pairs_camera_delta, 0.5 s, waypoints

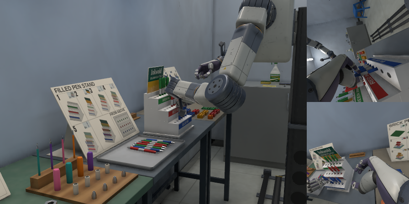R 268 -142 1665, -38 69 -62, -85 0 52, 30, tips 15 24 124, 24 69 126, 7 69 125, -10 40 66, -22 39 60. L 129 16 1438, -31 34 89, -93 6 -35, 1, tips 15 -34 125, 16 -57 126, 7 -43 72, -10 -41 64, -22 -39 57. Base. Camera 1221, -1 -99 -17

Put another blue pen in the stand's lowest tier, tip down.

R: position x=+0 y=+0 z=+0 grip=+1 thumb thumb_x=+0 thumb_y=-1 thumb_z=+1 middle middle_x=+0 middle_y=+0 middle_z=+0 ring ring_x=+0 ring_y=+0 ring_z=+0 little little_x=+0 little_y=+0 little_z=+0 | L: position x=-1 y=+30 z=+7 rotation rx=-1.6 ry=+0.1 rz=-0.5 grip=+1 thumb thumb_x=+0 thumb_y=+1 thumb_z=+0 index index_x=+0 index_y=-1 index_z=+0 middle middle_x=+0 middle_y=+0 middle_z=+0 ring ring_x=+0 ring_y=+0 ring_z=-1 little little_x=+1 little_y=+0 little_z=-1 | base forward=+0 left=+0 turn_left=+0.0
